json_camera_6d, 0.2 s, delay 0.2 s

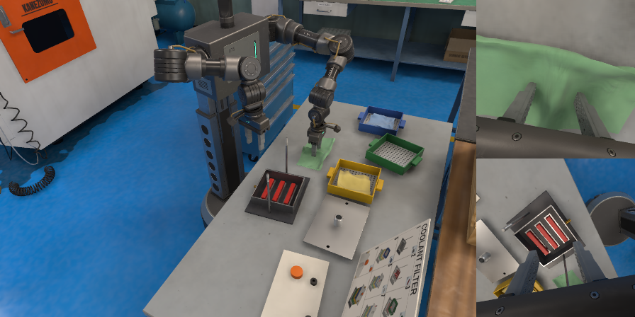R 63 -56 1227, 9 76 64, -68 -43 60, 50. L 371 -40 1598, 9 76 64, -49 59 -64, 56. Base. Camera 1041, -9 -76 -64
{"right": {"position": [0.063, -0.056, 1.227], "rotation": [-0.730, 0.490, -0.476, -0.677, -0.427, 0.600], "gripper": 0.050}, "left": {"position": [0.371, -0.040, 1.598], "rotation": [0.865, 0.257, -0.431, -0.493, 0.594, -0.636], "gripper": 0.056}, "base": [0.000, 0.000, 0.000]}

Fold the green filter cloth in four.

{"right": {"position": [0.063, -0.056, 1.227], "rotation": [-0.730, 0.490, -0.476, -0.677, -0.427, 0.600], "gripper": 0.050}, "left": {"position": [0.371, -0.040, 1.598], "rotation": [0.865, 0.256, -0.431, -0.493, 0.595, -0.635], "gripper": 0.066}, "base": [0.000, 0.000, 0.000]}
